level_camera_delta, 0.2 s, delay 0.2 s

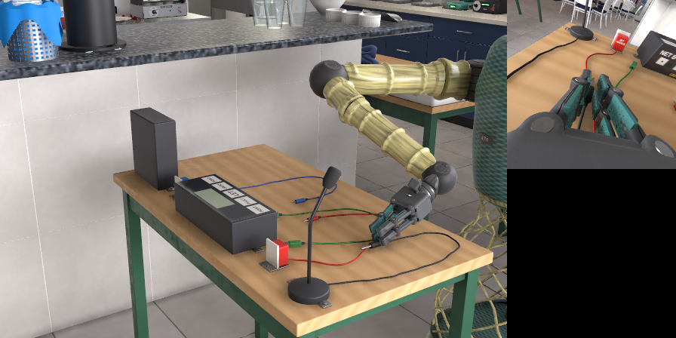R 305 694 1453, -74 40 -55, -60 0 80, 14. Base. Camera 731, 0 34 94, 100 1 0

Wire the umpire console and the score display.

R479443521503501496486 B500500500
